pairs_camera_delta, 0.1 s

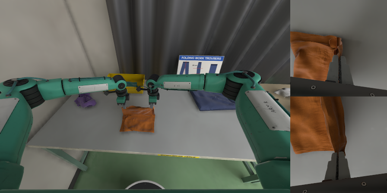R 47 70 702, 0 75 67, 1 -67 75, 2. L -147 73 704, 1 74 67, 5 -67 74, 3. Base. Head 0 42. Camera 632, 0 -74 -67

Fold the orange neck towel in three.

R: position x=+0 y=+15 z=-11 rotation rx=-0.1 ry=-4.9 rz=-4.5 grip=-2 | L: position x=+0 y=+13 z=-10 rotation rx=-0.1 ry=+4.7 rz=+4.9 grip=+3 | base forward=+0 left=+0 turn_left=+0.0
